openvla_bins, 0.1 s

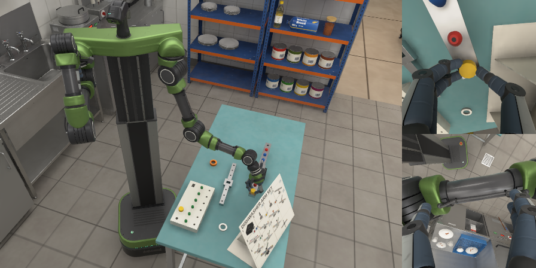R -527 -217 1384, -3 73 68, 17 67 -72, 126, tips 0 -75 146, 12 74 147, -12 74 147. L 307 329 1876, -4 73 68, 69 51 -52, 20, tips 0 19 144, 12 -19 146, -12 -18 146. Base. Camera 2451, 3 -74 -68

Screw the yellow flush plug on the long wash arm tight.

128 128 128 128 128 128 255 128 128 128 128 128 128 128 128 128 128 128 128 127 158 156 11 128 128 128 128 128 128 128 128 128 128 128 128
